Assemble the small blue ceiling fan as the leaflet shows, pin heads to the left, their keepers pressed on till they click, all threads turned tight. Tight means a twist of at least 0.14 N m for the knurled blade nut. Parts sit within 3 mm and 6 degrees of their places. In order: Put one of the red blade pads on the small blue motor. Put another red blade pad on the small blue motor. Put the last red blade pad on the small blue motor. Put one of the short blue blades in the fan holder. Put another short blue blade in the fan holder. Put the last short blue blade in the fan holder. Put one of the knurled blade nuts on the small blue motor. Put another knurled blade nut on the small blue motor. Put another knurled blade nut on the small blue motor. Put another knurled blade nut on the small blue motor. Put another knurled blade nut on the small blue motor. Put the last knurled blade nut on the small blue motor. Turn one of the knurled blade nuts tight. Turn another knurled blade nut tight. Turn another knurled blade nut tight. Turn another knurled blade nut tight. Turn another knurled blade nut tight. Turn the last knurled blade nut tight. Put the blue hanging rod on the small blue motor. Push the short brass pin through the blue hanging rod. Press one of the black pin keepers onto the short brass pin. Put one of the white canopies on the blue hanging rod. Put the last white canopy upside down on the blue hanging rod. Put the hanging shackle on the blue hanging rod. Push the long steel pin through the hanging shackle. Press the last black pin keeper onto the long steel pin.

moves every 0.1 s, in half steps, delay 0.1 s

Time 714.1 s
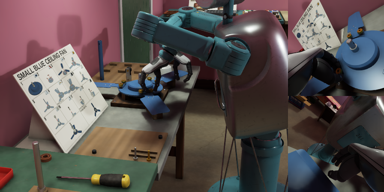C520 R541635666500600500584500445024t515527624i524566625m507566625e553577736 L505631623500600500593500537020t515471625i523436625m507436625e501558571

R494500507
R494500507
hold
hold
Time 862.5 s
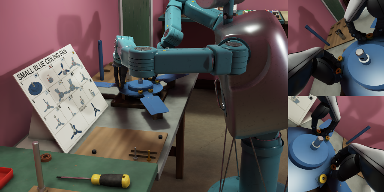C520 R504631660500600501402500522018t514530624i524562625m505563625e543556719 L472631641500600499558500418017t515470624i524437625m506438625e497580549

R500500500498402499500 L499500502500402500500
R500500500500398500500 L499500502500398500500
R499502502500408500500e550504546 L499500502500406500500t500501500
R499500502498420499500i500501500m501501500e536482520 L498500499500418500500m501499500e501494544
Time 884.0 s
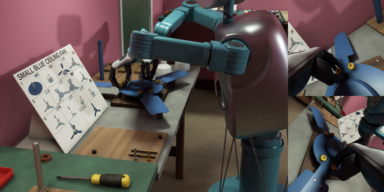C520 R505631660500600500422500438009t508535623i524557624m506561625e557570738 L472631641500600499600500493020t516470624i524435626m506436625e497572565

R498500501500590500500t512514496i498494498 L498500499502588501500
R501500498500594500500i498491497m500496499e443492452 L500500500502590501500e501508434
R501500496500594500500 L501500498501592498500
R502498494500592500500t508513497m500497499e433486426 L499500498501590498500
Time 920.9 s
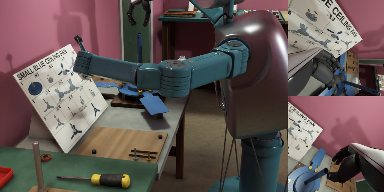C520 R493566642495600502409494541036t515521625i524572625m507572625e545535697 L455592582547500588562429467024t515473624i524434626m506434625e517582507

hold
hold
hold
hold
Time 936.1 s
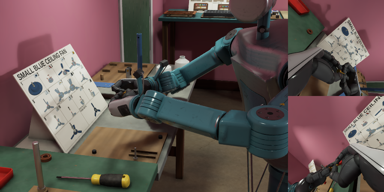C520 R482599524485497401401494515000t518536605i519553608m507544563e531627633 L483599520507503600586450496006t515466624i524445626m507445625e564588434

Lm499505498
hold
Li498508497
hold
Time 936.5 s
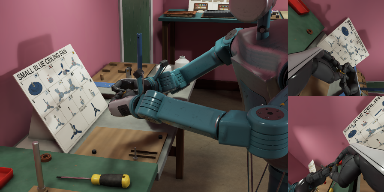C520 R482599524485497401401494515000t518536605i519553608m507544563e531627633 L483599520507503600586450496005t515466624i524445626m506446625e564588434

Rt500502499i500498499
Rt500501500i500499500 Lt501489497
Rt500499500i500501500
Rt500498500i500502500
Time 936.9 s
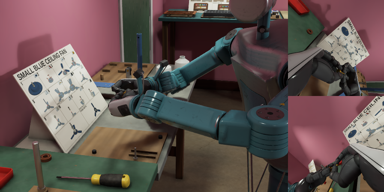C520 R482599524485497401401494515000t518536606i519553608m507544563e531627633 L483599520507503600586450496005t515466624i524446626m506446625e564588434

Rt500497500i500503500
Rt500497500i500503500
Rt500492501i499511500m500499504
Rt499491501i498511500m500499507
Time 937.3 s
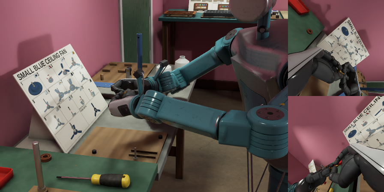C520 R482599524485497401401494515003t518532606i519557608m507544563e531627633 L483599520507503600586450496005t515466624i524446626m506446625e564588434

Rt499495501m499500508 Lt501490497i499507498m500503498
Rt500499500i499504500m499500506
R502502509m500500504 L501500490
R505502526e516512519 L503500474
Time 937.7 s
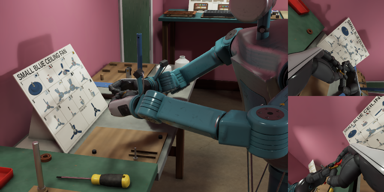C520 R482599525485497401401494515015t517526606i517568608m506543573e532627634 L483599519507503600586450496005t514466624i525446626m506446625e565589434

R507500537e522514527 L508500453
R505502536e519506530 L511500435
R504502524e510498523 L513500419
R503500511 L513502410
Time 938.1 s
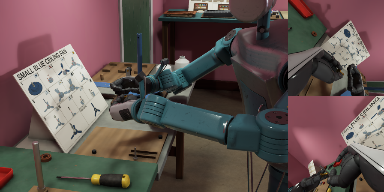C520 R483600532485498401401494515014t517526606i517568608m507543574e535628640 L485599508506503600586450496005t514466624i525446626m506446625e571590430

L515500413e537498479
L513500421
L511498437
L508502455
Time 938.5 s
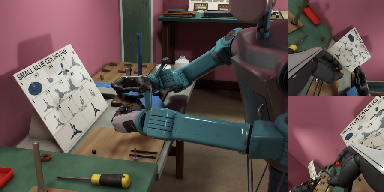C520 R483599532485497401401494515014t517526606i517568608m507543574e535628640 L488599491506503600586450496005t514466624i525446626m506446625e578590426

L503500474
L501500490
L501500498t503491497i498507497m500503499
hold
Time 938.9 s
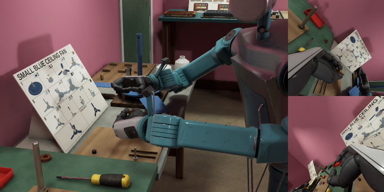C520 R483600532485497401401494515014t517526606i517568608m507543574e535628640 L488599486507503600586450496005t514465624i525446626m506446625e579590426

hold
R498482499502500501500
R496468499506498500500
R485486494524494496500
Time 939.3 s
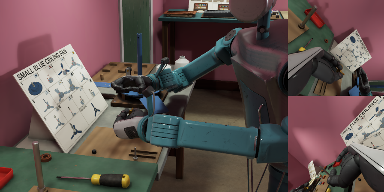C520 R483597532485498401401493515014t517526606i517568608m507543574e533625640 L489599486507503600586450496005t514466624i525446626m506446625e579590426

R472518488543488493500
R464540486555484494500
R462548486559484495500
R461552483561484496500e458388480
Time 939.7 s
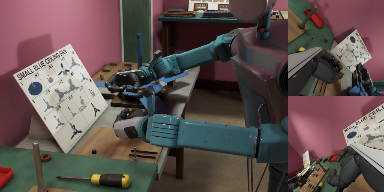C520 R478603530494530405400494504014t517526606i517568608m507543574e523605642 L489599486507503600586450496005t514466624i525446626m506446625e579590426

R461552481563484498500
R461550481564484500500
R461552481564482502500
R462554480563482504500
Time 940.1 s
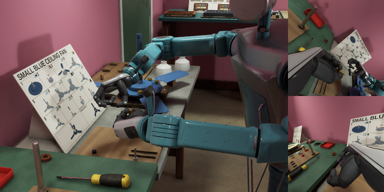C520 R470616526505569428401496490014t517526606i517568608m507543574e516586631 L489599486507503600586450496005t514466624i525446626m506446625e579590426

R464554478562484506500
R467556477562484508500
R467556477561484512500
R467556477558484513500
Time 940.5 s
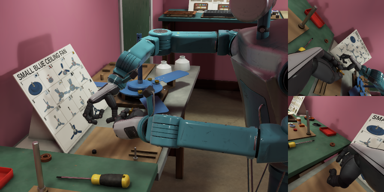C520 R462629523507594466403499476014t517526606i517568608m507543574e514580609 L489599486507503600586450496005t514466624i525446626m506446625e579590426

R469554477552486514500
R479546484537490510500e515508419 Lt503491498i497508497
R490536491519494507500
R496520499507498504500
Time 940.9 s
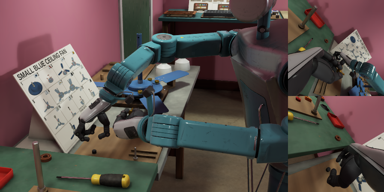C520 R456639521501600498406501466014t517526606i517568608m507543574e517582592 L489599486507503600586450496005t515466624i525446626m506446625e579590426

hold
R500502500
hold
R500504500
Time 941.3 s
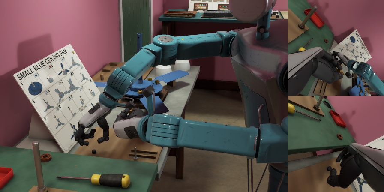C520 R456641521500600500406500466014t517526606i517568608m507543574e517582591 L489599486507503600586450496005t515466624i524446626m506446625e579590426

R500516500 Lt503489497
R498530499
R498534499
R500528500
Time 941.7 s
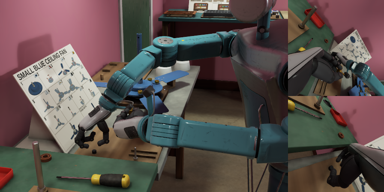C520 R456646521500600500406500466014t517526606i517568608m507543574e517585591 L489599486507503600586450496005t515466624i524446626m506446625e579590426

hold
R500504500 Lt502488497i497509497
Lt502488496
hold
